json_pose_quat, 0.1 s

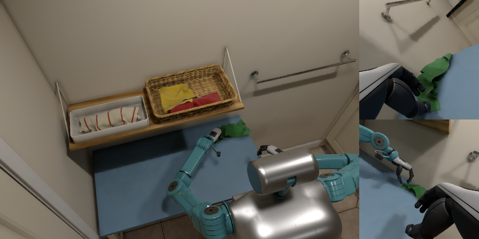R 406 -175 88, 22 36 -91, 94 19 30, 40, tips 15 20 124, 22 74 125, 4 74 126. L 626 -3 44, 26 -27 -93, -66 65 -38, 23, tips 15 -27 124, 21 -65 126, 4 -66 125. Base. Camera -190 410 1386, 60 -14 -79, -27 -96 -3
{"right": {"position": [0.406, -0.175, 0.088], "rotation": [0.026, -0.600, -0.770, -0.214], "gripper": 0.040, "thumb": [0.015, 0.020, 0.124], "index": [0.022, 0.074, 0.125], "middle": [0.004, 0.074, 0.126]}, "left": {"position": [0.626, -0.003, 0.044], "rotation": [0.072, -0.376, 0.906, -0.179], "gripper": 0.023, "thumb": [0.015, -0.027, 0.124], "index": [0.021, -0.065, 0.126], "middle": [0.004, -0.066, 0.125]}, "base": [0.000, 0.000, 0.000]}

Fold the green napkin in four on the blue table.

{"right": {"position": [0.407, -0.175, 0.088], "middle": [0.004, 0.074, 0.125]}, "left": {"position": [0.625, -0.005, 0.044], "rotation": [0.063, -0.434, 0.887, -0.143], "gripper": 0.022, "thumb": [0.015, -0.028, 0.124], "index": [0.021, -0.066, 0.126], "middle": [0.004, -0.065, 0.125]}}
